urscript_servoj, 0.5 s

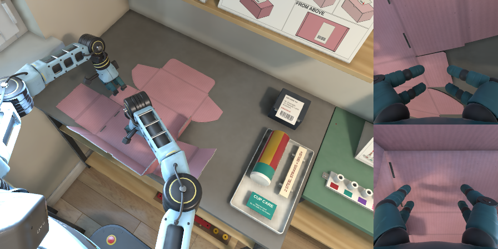R joints 84 -15 -92 49 -94 85 153, 484 127 35, 0 0 -100, -2 100 0, 93, tips 19 -55 131, 19 55 131, -19 54 131, -19 -54 131. L joints 83 45 -91 51 -72 81 76, 585 346 29, 0 -30 -95, 28 92 -29, 34, tips 18 25 110, 19 -25 110, -19 -25 110, -19 25 110. Torso joints 604. Base. Camera 182 -206 940, 42 23 -88, 56 -83 5
servoj([1.4606, -0.2701, -1.6119, 0.8539, -1.6489, 1.4880, 2.6755]) # right
rq_move(43) # right
set_thumb([0.019, -0.055, 0.131]) # right
set_index([0.019, 0.055, 0.131]) # right
set_middle([-0.019, 0.054, 0.131]) # right
set_ring([-0.019, -0.054, 0.131]) # right
servoj([1.4461, 0.7915, -1.5944, 0.8842, -1.2604, 1.4079, 1.3322]) # left
rq_move(177) # left
set_thumb([0.018, 0.025, 0.110]) # left
set_index([0.019, -0.025, 0.110]) # left
set_middle([-0.019, -0.025, 0.110]) # left
set_ring([-0.019, 0.025, 0.110]) # left
set_torso([0.604])
set_base([0.000, 0.000, 0.0000])

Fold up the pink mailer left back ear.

rq_move(44) # right
set_index([0.019, 0.054, 0.131]) # right
set_middle([-0.019, 0.055, 0.131]) # right
servoj([1.3978, 0.7746, -1.5707, 0.7710, -1.1859, 1.4049, 1.5204]) # left
